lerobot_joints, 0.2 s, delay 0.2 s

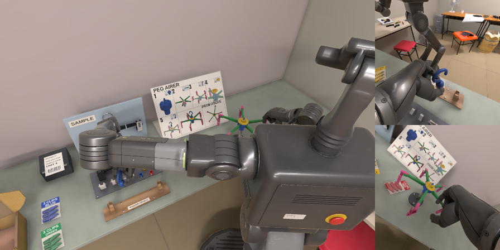R joints 31 28 -41 128 28 -80 22, 412 -51 993, 19 8 -98, 79 58 20, 19, tips 15 23 124, 15 71 126, 7 44 74, -10 40 66, -22 39 60. L joints 12 91 -45 79 115 -105 -110, 122 570 938, -57 18 -81, 28 96 1, 10, tips 15 -29 124, 15 -62 125, 7 -45 62, -10 -43 56, -22 -41 51. Torso joints 369. Base. Camera -364 306 1709, 73 2 -68, 4 -100 1
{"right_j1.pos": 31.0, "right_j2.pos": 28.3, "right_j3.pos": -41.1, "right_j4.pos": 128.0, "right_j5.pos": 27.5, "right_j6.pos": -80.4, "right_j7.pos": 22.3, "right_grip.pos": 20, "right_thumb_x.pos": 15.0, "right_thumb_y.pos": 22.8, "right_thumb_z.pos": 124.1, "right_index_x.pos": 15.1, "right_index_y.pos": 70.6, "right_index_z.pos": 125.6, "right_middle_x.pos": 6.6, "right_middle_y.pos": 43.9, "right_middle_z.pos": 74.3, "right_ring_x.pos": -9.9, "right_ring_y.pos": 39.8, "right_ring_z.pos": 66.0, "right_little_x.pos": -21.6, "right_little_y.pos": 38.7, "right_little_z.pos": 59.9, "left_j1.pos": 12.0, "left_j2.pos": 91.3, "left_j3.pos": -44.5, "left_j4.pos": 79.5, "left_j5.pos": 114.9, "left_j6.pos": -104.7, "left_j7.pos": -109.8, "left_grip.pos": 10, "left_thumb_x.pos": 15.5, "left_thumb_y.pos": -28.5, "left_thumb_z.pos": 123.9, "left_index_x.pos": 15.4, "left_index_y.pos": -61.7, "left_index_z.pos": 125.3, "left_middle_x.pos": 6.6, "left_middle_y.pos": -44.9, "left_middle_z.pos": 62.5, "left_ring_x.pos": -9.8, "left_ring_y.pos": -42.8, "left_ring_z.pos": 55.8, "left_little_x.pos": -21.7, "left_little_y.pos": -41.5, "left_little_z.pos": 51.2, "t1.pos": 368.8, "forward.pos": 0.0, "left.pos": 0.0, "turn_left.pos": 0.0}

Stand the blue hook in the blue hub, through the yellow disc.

{"right_j1.pos": 31.0, "right_j2.pos": 28.3, "right_j3.pos": -41.1, "right_j4.pos": 127.9, "right_j5.pos": 27.5, "right_j6.pos": -80.4, "right_j7.pos": 22.3, "right_grip.pos": 21, "right_thumb_x.pos": 15.3, "right_thumb_y.pos": 22.5, "right_thumb_z.pos": 124.0, "right_index_x.pos": 14.9, "right_index_y.pos": 70.3, "right_index_z.pos": 125.6, "right_middle_x.pos": 6.6, "right_middle_y.pos": 44.0, "right_middle_z.pos": 74.5, "right_ring_x.pos": -10.0, "right_ring_y.pos": 39.8, "right_ring_z.pos": 65.6, "right_little_x.pos": -21.4, "right_little_y.pos": 38.7, "right_little_z.pos": 59.9, "left_j1.pos": 18.2, "left_j2.pos": 85.0, "left_j3.pos": -38.6, "left_j4.pos": 86.9, "left_j5.pos": 119.4, "left_j6.pos": -106.4, "left_j7.pos": -86.3, "left_grip.pos": 0, "left_thumb_x.pos": 16.2, "left_thumb_y.pos": -42.6, "left_thumb_z.pos": 120.1, "left_index_x.pos": 17.5, "left_index_y.pos": -48.3, "left_index_z.pos": 121.0, "left_middle_x.pos": 6.5, "left_middle_y.pos": -44.9, "left_middle_z.pos": 62.4, "left_ring_x.pos": -9.9, "left_ring_y.pos": -43.1, "left_ring_z.pos": 55.6, "left_little_x.pos": -21.0, "left_little_y.pos": -40.6, "left_little_z.pos": 51.9, "t1.pos": 368.8, "forward.pos": 0.0, "left.pos": -0.1, "turn_left.pos": 0.0}
